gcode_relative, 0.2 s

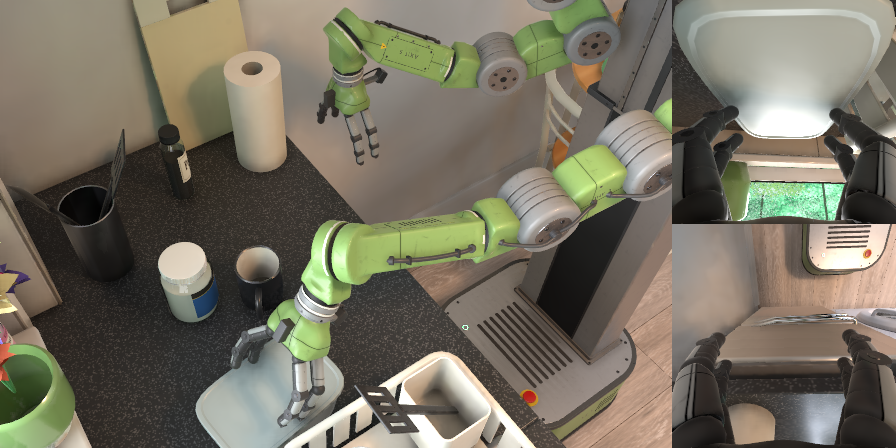R 388 -365 26, 0 0 -100, 0 100 0, 126, tips 18 -74 147, 18 74 147, -18 74 147, -18 -74 147. L 829 79 101, 58 6 -82, -11 99 0, 101, tips 18 59 146, 18 -59 146, -18 -58 147, -18 58 147. Camera 1007 531 1056, -35 -53 -77, -83 55 0

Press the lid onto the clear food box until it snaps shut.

T1 G91 G1 X-0.3 Y0.0 Z0.1
T2 G91 G1 X-0.9 Y0.5 Z-9.5 A0.0 B0.0 C0.0 S100.1
